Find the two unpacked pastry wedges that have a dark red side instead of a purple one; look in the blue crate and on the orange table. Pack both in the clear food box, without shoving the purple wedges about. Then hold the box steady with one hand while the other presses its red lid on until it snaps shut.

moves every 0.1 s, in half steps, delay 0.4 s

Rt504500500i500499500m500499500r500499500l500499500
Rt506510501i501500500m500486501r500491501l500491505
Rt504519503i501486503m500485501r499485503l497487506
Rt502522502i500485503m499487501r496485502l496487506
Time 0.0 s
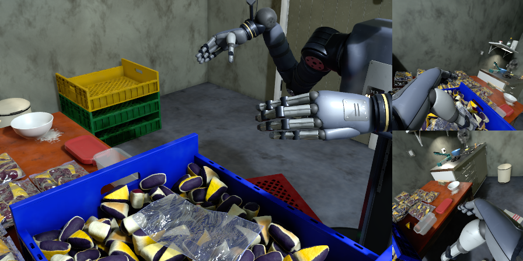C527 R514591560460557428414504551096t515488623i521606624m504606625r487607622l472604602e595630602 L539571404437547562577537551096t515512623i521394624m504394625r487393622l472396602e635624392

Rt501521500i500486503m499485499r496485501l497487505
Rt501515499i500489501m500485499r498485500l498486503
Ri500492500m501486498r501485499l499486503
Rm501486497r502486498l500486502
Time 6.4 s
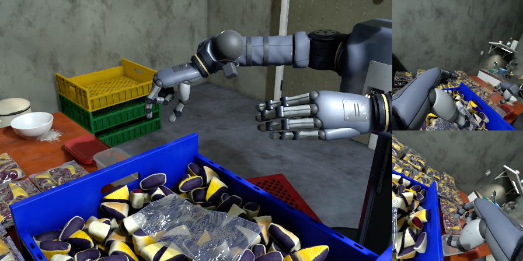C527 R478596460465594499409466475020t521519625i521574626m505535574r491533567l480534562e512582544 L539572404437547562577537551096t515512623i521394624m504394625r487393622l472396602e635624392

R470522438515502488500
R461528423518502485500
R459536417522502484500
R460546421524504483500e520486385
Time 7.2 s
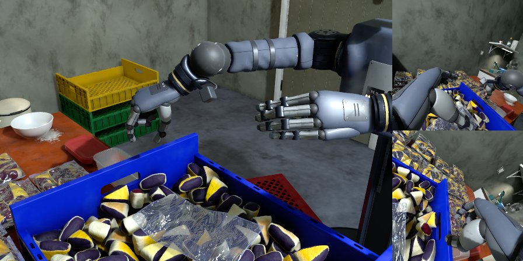C527 R470604443478596516405483473020t521519625i521574626m505535574r491533567l481535561e512581523 L539572404437547562577537552096t515512623i521394624m504394625r487393622l472396602e635624392

R499526503
R500508500
R500500500
hold
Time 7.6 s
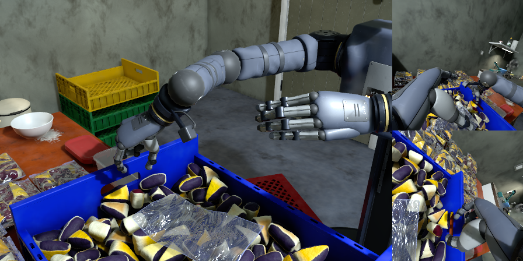C527 R465617436490594532404499474020t521519625i521574626m505535574r491533567l481535561e518582505 L539572404437547562577537552096t515512623i521394624m504394625r487393622l472396602e635624392

R501504502
R499522503499500503500
R499542504499502504500
R498558507499504504500
R498560507499502504500
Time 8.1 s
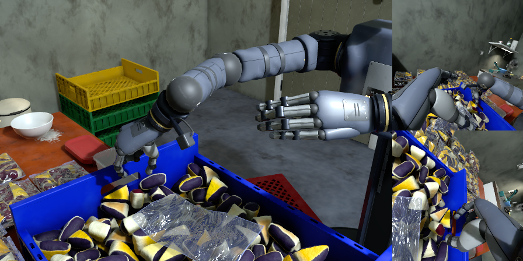C527 R465619436491594533404500474020t521519625i521574626m505535574r491533567l481535561e518583504 L539572404437547562577537551096t515512623i521394624m504394625r487393622l472396602e635624392

R498550507
R499538504
R499520503
Re501498502
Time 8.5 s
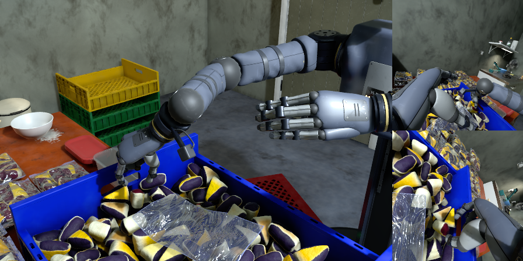C527 R465627437489594533403498475020t521519625i521574626m505535574r491533567l481535561e518587505 L539572404437547562577537551096t515512623i521394624m504394625r487393622l472396602e635624392

hold
hold
Rt500505500i500495500
R500500500t500509500i500491500
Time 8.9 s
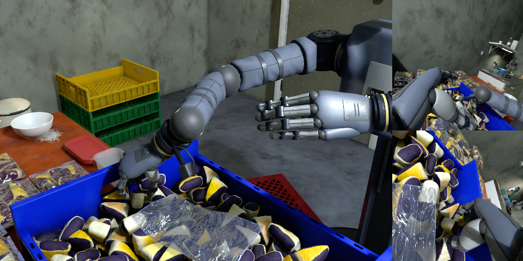C527 R465636438488594533403496475020t521519625i521574626m505535574r491533567l481535561e518592507 L539572404437547562577537551096t515512623i521394624m504394625r487393622l472396602e635624392

hold
hold
hold
hold
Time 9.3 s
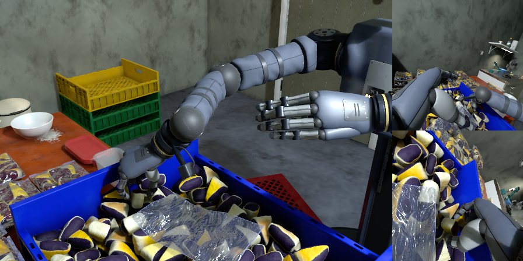C527 R465635438488594533403496475019t521520625i521573626m505535574r491533567l481535561e518591507 L539572404437547562577537551096t515512623i521394624m504394625r487393622l472396602e635624392

hold
hold
hold
hold
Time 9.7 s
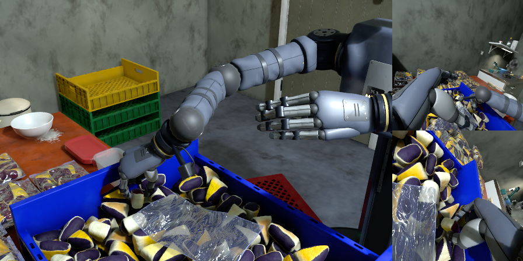C527 R465635438488594533403496475008t521527625i521566626m505535574r491533567l481535561e518591507 L539572404437547562577537551096t515512623i521394624m504394625r487393622l472396602e635624392

R502484499
R501466497
R501446497498502501500
R502430499497504499500
R496414508493508498500
R493406522489514499500e491452516
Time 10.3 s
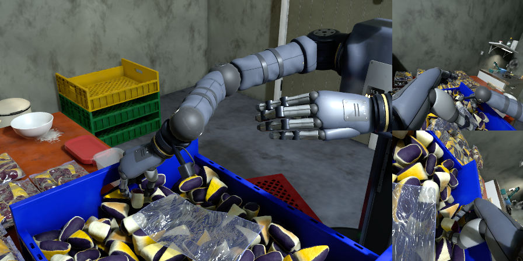C527 R465634438488594533403496475008t521527625i521566626m505535574r491533567l481535561e518591507 L539572404437547562577537551096t515512623i521394624m504394625r487393622l472396602e635624392

R483420550487520498500
R475442574484522497500
R466470592484520497500
R464492599487520498500
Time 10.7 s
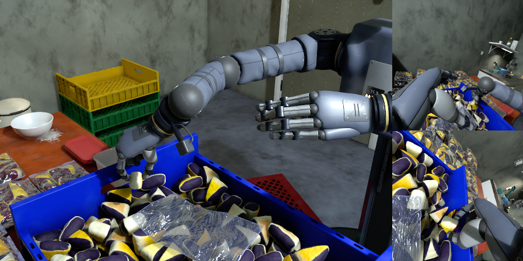C527 R465620438490595530402496478008t521527625i521566626m505535574r491533567l481535561e517585506 L539572404437547562577537551096t515512623i521394624m504394625r487393622l472396602e635624392

R465504601487520498500
R466508598487518498500e491512585
R466518598487518498500e496510588
R468532593485520499500
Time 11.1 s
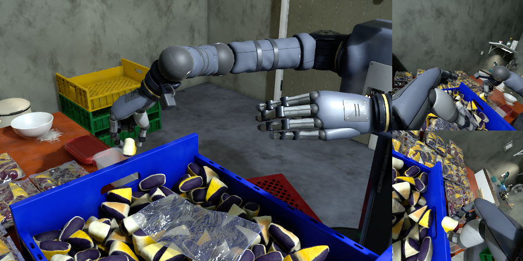C527 R460607452494598521400496493008t521527625i521566626m505535574r491533567l481535561e513580518 L539572404437547562577537551096t515512623i521394624m504394625r487393622l472396602e635624392

R472554579485522499500
R476562561487520498500
R486560541491514499500
R494546521493510498500
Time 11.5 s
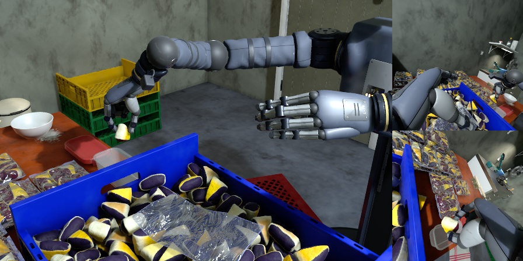C527 R453609473498599511400497508008t521527625i521566626m505535574r491533567l481535561e511582537 L539571404437547562577537551096t515512623i521394624m504394625r487393622l472396602e635624392

R498526507
R499508503498502501500
hold
hold
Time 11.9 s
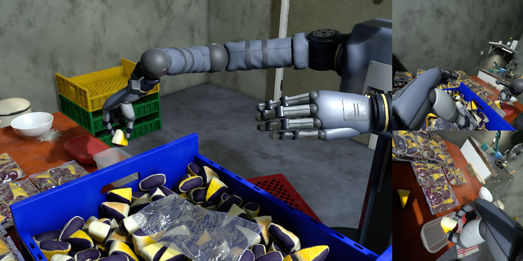C527 R448622486500600502402499521008t521527625i521566626m505535574r491533567l481535561e513588549 L539572404437547562577537551096t515512623i521394624m504394625r487393622l472396602e635624392

R502502499
R502510499e500506500 L500510500e500510500
R500526500e500522500 L500526500e500526500
R500540500e500540500 L500542500e503542501
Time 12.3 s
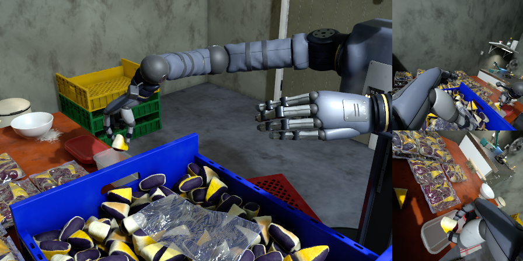C527 R447625487500600500403500524008t521527625i521566626m505535574r491533567l481535561e513590550 L539572404437547562577537551096t515512623i521394624m504394625r487393622l472396602e635624392

R500550500e500546500 L500550500e504548501
R499550498e500546500 L500552500e504548501
R500544500e500544500 L502544499e500544500
R500530500e499540498 L502530499e493536498
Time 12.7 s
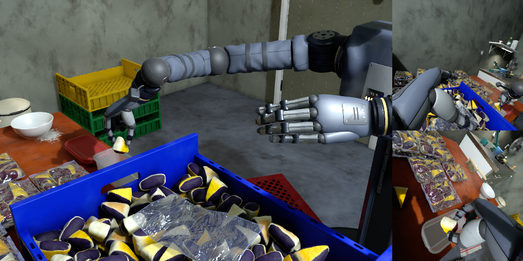C527 R448628487500600500403500524008t521527625i521566626m505535574r491533567l481535561e513592551 L539574404437547562577537551096t515512623i521394624m504394625r487393622l472396602e635627392

R500514500 L500514500
hold
hold
hold
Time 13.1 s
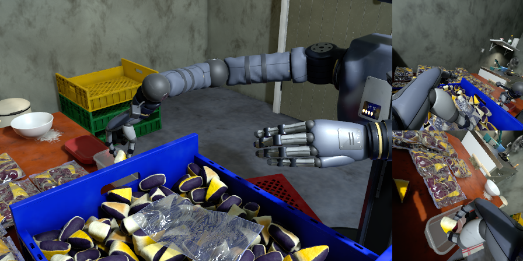C527 R448638487500600500403500524008t521527625i521566626m505535574r491533567l481535561e513602551 L539585404437547562577537551096t515512623i521394624m504394625r487393622l472396602e636637392

hold
R499506504498508494500 L500500500
R501514510496516489500
R502526512495522485500
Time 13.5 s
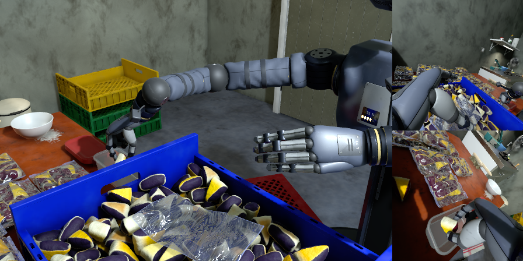C527 R448640487500600500403500524008t521527625i521566626m505535574r491533567l481535561e513605550 L539586404437547562577537551096t515512623i521394624m504394625r487393622l472396602e635639392

R500534513495524485500
R501538508498516488500
R501534502
R498524494
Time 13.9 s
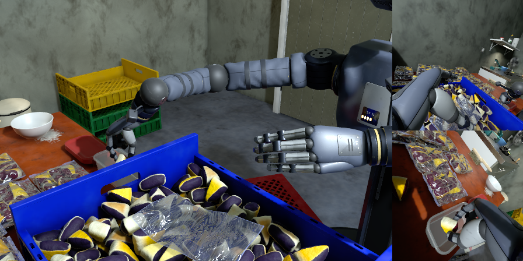C527 R448641488504600498404504529008t521527625i521566626m505535574r491533567l481535561e513605549 L539586404437547562577537551096t515512623i521394624m504394625r487393622l472396602e635639392

R497512491
R496508489
R496508489
R497508492
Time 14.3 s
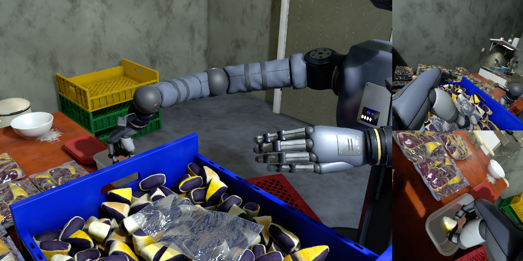C527 R448649490512599495409513540008t521527625i521566626m505535574r491533567l481535561e513607547 L539587404437547562577537551096t515512623i521394624m504394625r487393622l472396602e635639392

R498506494
hold
hold
hold
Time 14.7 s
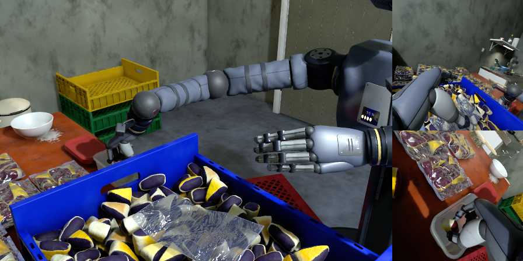C527 R447651487512599496409512540008t521527625i521566626m505535574r491533567l481535561e513608545 L539586404437547562577537551096t515512623i521394624m504394625r487393622l472396602e635639392

Rt500492500i500507500
hold
Rt500493500i500507500
hold
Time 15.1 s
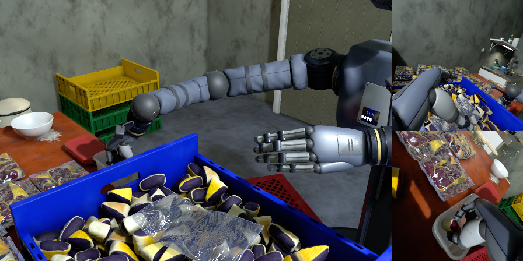C527 R447652487511599496409512540008t521527625i521566626m505535574r491533567l481535561e513609544 L539586404437547562577537551096t515512623i521394624m504394625r487393622l472396602e635639392

hold
hold
hold
hold
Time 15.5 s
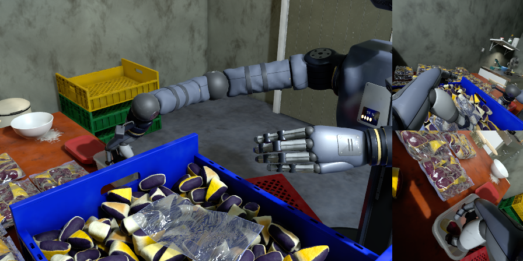C527 R447652487511599495409512540018t521520625i521572626m505535574r491533567l481535561e513609544 L539587404437547562577537551096t515512623i521394624m504394625r487393622l472396602e635639392

hold
R502482499
R500462500
R497442497501494504500
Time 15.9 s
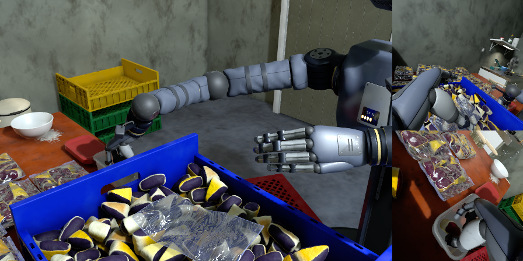C527 R447652487511599495409512540020t521519625i521574626m505535574r491533567l481535561e513609544 L539587404437547562577537551096t515512623i521394624m504394625r487393622l472396602e635639392

R493436492504486505500
R487444487505476509500
R485460486508470512500
R482476485509466514500e498482505
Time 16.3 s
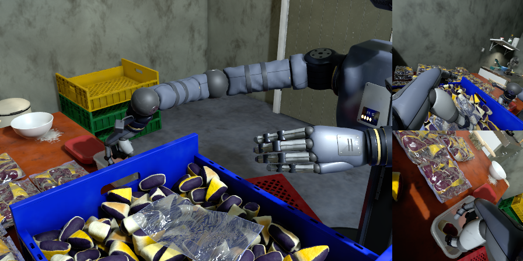C527 R447647487511599496409512539020t521519625i521574626m505535574r491533567l481535561e513607544 L539587404437547562577537551096t515512623i521394624m504394625r487393622l472396602e635639392

R482482483508466512500e500486506
R482486483508466512500
R483490482508466512500
R485492482506466513500
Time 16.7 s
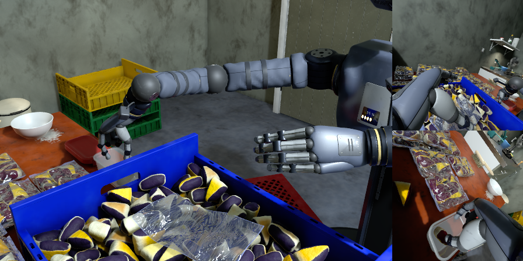C527 R444636484504600502403504522020t521519625i521574626m505535574r491533567l481535561e512603543 L539587404437547562577537551096t515512623i521394624m504394625r487393622l472396602e635639392

R485494482507466514500
R485496480509466514500
R485498480508466512500
R485498480508466512500
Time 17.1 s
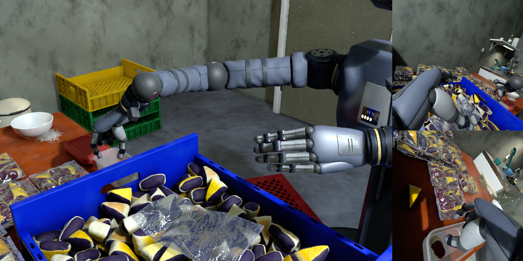C527 R440634481494600508400495497020t521519625i521574626m505535574r491533567l481535561e512601544 L539587404437547562577537551096t515512623i521394624m504394625r487393622l472396602e635639392

R485498480506466513500
R486500477506466513500
R488500477509466514500
R488502477509466514500
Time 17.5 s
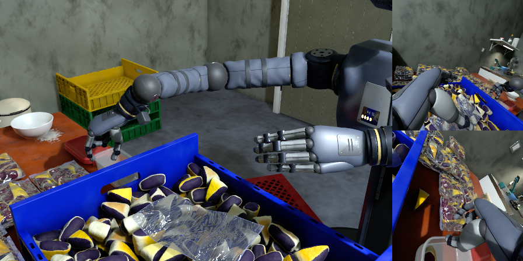C527 R436633476483598511405486471020t521519625i521574626m505535574r491533567l481535561e512602545 L539587404437547562577537551096t515512623i521394624m504394625r487393622l472396602e635639392

R488502477508466512500
R486502477506466513500
R488502477506466513500
R488502479508466512500
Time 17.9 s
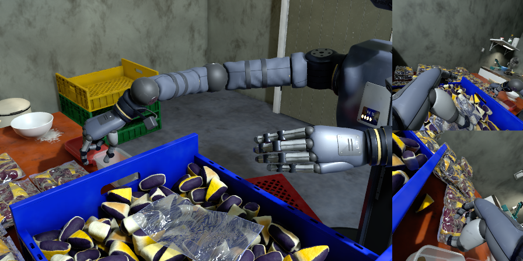C527 R432632471470595512417480447020t521519625i521574626m505535574r491533567l481535561e512602545 L539587404437547562577537551096t515512623i521394624m504394625r487393622l472396602e635639392

R488502479508466512500e497494492
R488504477508466512500
R490506478509466514500
R492510477507464514500
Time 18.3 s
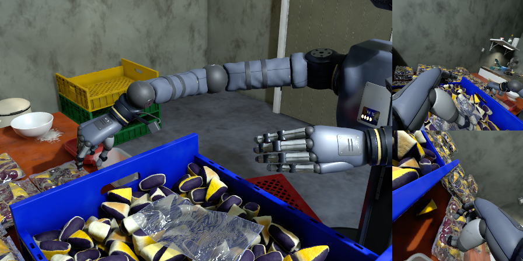C527 R429633467460591508435478427020t521519625i521574626m505535574r491533567l481535561e512603544 L539587404437547562577537551096t515512623i521394624m504394625r487393622l472396602e635639392

R494510481506464513500
R495512480508466512500
R497512480509466514500
R499514479509466514500
